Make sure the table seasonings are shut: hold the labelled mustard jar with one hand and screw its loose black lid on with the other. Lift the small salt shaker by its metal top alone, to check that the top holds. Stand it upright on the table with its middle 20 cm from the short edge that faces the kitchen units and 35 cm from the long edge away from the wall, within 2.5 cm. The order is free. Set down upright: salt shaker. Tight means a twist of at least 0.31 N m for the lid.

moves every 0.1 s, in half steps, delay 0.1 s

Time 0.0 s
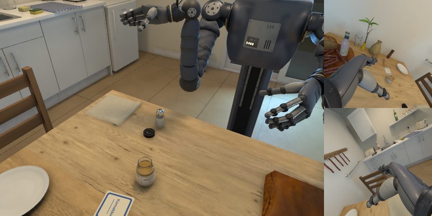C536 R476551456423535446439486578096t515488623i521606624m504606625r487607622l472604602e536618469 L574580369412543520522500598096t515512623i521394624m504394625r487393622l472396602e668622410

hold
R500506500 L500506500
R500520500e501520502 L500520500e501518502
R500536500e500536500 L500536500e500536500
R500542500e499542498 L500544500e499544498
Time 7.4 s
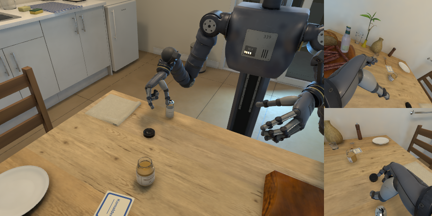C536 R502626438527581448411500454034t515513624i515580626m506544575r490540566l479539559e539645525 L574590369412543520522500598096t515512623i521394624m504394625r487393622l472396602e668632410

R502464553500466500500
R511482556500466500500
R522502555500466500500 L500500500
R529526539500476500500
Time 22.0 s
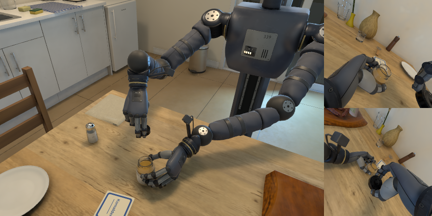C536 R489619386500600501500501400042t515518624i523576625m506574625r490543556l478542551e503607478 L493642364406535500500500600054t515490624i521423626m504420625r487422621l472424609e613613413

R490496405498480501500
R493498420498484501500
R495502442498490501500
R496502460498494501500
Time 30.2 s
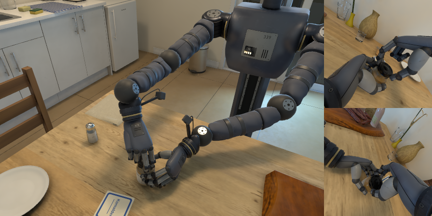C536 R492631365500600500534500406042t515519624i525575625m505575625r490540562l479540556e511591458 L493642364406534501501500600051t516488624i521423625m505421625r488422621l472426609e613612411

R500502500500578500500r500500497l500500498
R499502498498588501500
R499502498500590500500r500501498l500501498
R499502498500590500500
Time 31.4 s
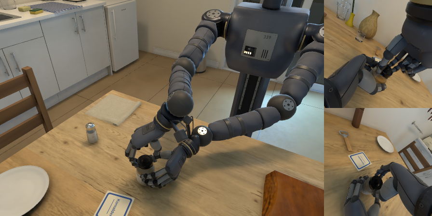C536 R492632364500600500401500490041t511518624i525574625m506575625r490543556l478542551e527592448 L493642364406534501501500600051t516488624i522423625m505421625r488422621l472426609e613612411

hold
R498500501502502499500
hold
hold
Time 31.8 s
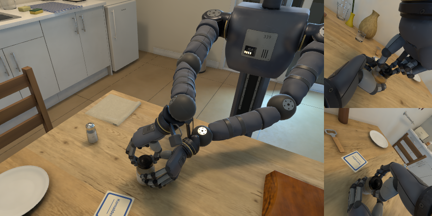C536 R492632365500600500400500503042t513518624i525574625m506575625r490543556l478541551e530587444 L493642364406534501501500600051t516488624i522423625m505421625r488422621l472426609e613612411

Rt508542485i496478494m500479492
Rt503520496i498490498m500490497
Rt499500500i500501500m500500501
Rt499499500i500502500m500502500e494494501
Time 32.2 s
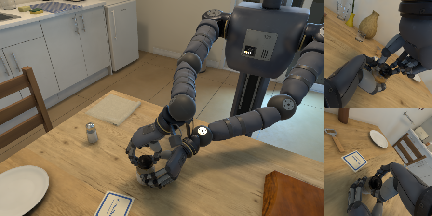C536 R492632365500600500400500502042t514517624i524574625m506575625r490543556l478541551e530587444 L493642364406534501501500600051t516488624i522423625m505421625r488422621l472426609e613612411

R499500498t499498500i500503500m500503500
R499500498500496500500t500498499i500504500m500504499
R501500497500474500500t501492499i500509500m500509500r500499502l500499501e461520529
R500502500500448500500t502491499m500509500r500498506l501498505
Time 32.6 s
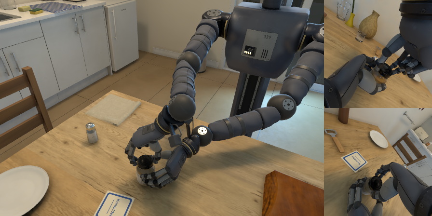C536 R492631365500600500400500501049t513513624i525577626m506578625r490543556l478541551e529586445 L493642364406534501501500600051t516488624i522423625m505421625r488422621l472426609e613612411

R499504503502426499500t502494500m500505500r500498504l500499504
R500502500501412497500t501499501i499502500r500497504l501499503
R500502500499408498500t501502501r500498504l500500502
R500502500500408500500
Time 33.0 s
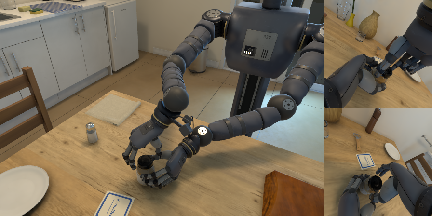C536 R492632365500600501412500453064t515506624i524585626m506585625r490541560l478540555e515595456 L493642364406534500500500600051t516488624i522423625m505421625r488422621l472426609e613612411

R500500500500406500500t500502500l500500502
R499498498499410498500r500500502
R499500498499426498500l500500502
R499500498499448498500r500501501
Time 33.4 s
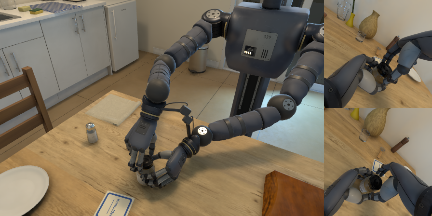C536 R492632365499600501461501408062t515508625i524585626m506585625r490539564l478540557e507597466 L493642364406534500501500600051t516488624i522423625m505421625r488422621l472426609e613612411

R501500497499472498500r500501501l501500502
R499500498
R499500498500498500500
hold
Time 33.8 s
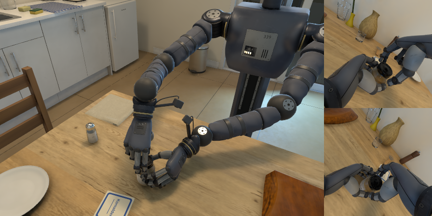C536 R492632365500600500484500401062t515509624i524585626m506585625r490540566l479539559e506596466 L493642364406534500501500600051t516488624i522423625m505421625r488422621l472426609e613612411

hold
R502502499t500504500i500496500m500496500
Rt500512500i500489500m500488500
Ri500489500m500488500
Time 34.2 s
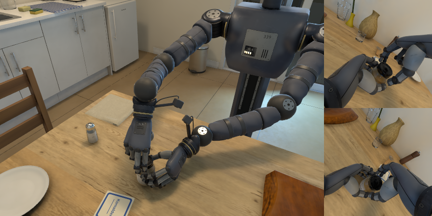C536 R492632365499600500485500401058t515510624i524583626m506583625r490540566l479540559e506596466 L493642364406534500500500600051t516488624i522423625m505421625r488422621l472426609e613612411

Rt500511500i500488500m500488500
Rt500500499i500499500m500499500
Rt501517497i499492498m500492497r500500499l500500499
Rt503535490i498484496m500485494r500500497l500500497
R500502500500504500500t505546483i498477494m500478491
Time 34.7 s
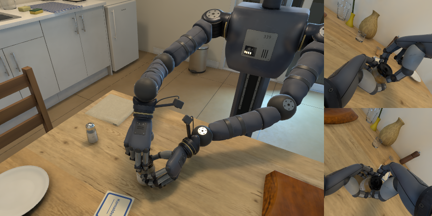C536 R492632365499600500485500401045t515516624i524576626m506576626r490540566l479540559e506596466 L493642364406534500501500600051t516488624i522423625m505421625r488422621l472426609e613612411

R500500500500524500500r500500497
R500500500500546500500t505546482i497476493m499476491r500500497l501501498
R500502500500568500500l501501498
R499502498500580500500t504539486i497479495m499479493r500500497l501501498
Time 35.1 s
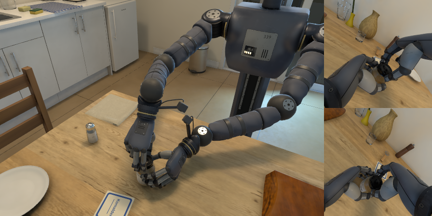C536 R492632365500600500462500407042t515518624i524575625m506575625r490540562l479540556e506597466 L493642364406534500501500600051t516488624i522423625m505421625r488422621l472426609e613612411

R499500498500576500500r500500497l500500498e524492471
R499500498500564500500t505544483i497477494m500477492l500500498
R499500498500558500500t505546482i497476493m499476491r500501497l500500498
R499500498500556500500t507546482l500501498
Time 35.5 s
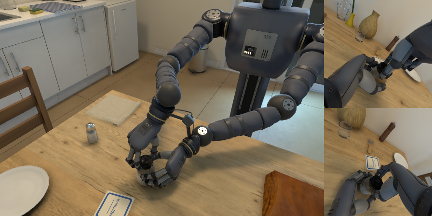C536 R492632365500600500421500439042t513518624i525574625m507575625r490540559l479541553e511597461 L493642364406534501501500600051t515488624i522423625m505421625r488422621l472426609e613612411

R498500501501544502500 Lt502453485m499514496r501507499
R498500501501530502500t513545482r499501499
R498500501500518500500
hold
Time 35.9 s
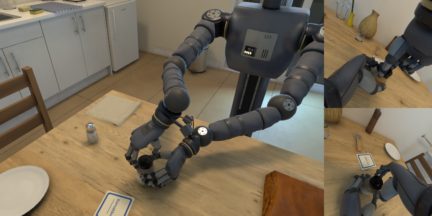C536 R493632364500600500407500463041t508519624i526573625m506575625r490541557l479541551e517595455 L493642364406534501501500600051t515488624i522423625m504420625r489422622l472426609e613612411

R498500501502502499500t515545482r500502499
hold
Rt516545482
R498500501500506500500
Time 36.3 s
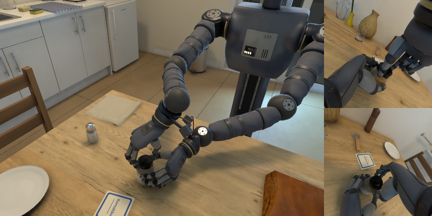C536 R492632365500600501407500464041t510519624i526574625m506575625r490543556l478542551e518594454 L493642364406534501502500600051t515488624i522423625m504420625r489422622l472426609e613612411

R497500499500526500500t516546481i495476493
R499500498500542500500
R500500500500534500500
hold
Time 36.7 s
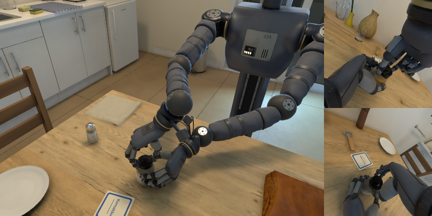C536 R493632364500600500402500481041t512518624i526573625m506575625r490543556l478542551e522592451 L493642364406534502502500600051t515487624i522423626m504420625r489422622l472426609e613612411

Rt515547480i494477493
hold
L500500500500500500500
Rt516547480
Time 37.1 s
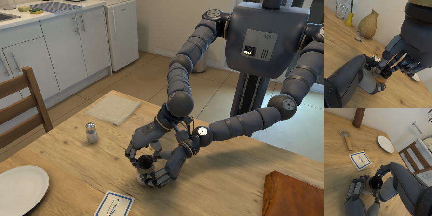C536 R493632365500600500401500483041t512518624i525573625m506575625r490543556l478542551e523591450 L493642364406534502502500600051t514487624i522423626m504420625r489422622l472426609e613612411

hold
Lt505454486
L500500500500500500500
hold
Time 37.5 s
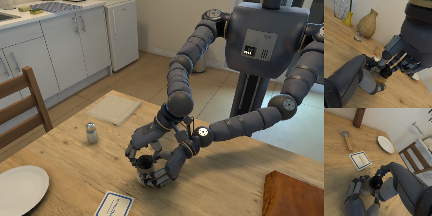C536 R492632365500600500401500483041t516518624i524573625m505574625r490543556l478542551e523591450 L492642364406534504504500600051t514487624i521423626m504420625r489421622l472426609e613611411

hold
Lt506454485
Rt510547480 L500500500500500500500
hold
hold
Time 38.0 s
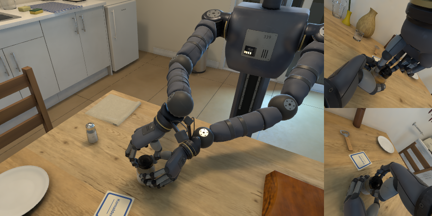C536 R492632365500600500401500483041t517517624i524574625m505574625r490543556l478542551e523591450 L492642364406534505505500600051t514487624i521423626m504420625r489421622l472426609e613611410

R500500500
hold
Rt505528493i498487497m500487496 L502502499500494500500t503473495i499516497m500508498r500504500
Rt501503500i500499500m500499500 L504504500500488500500t500497500i500502500m500501500r500501500
Rt500499500i500501500m500501500 L504506500500488500500t500501500i500499500m500499500r500499500l500498500e497504507
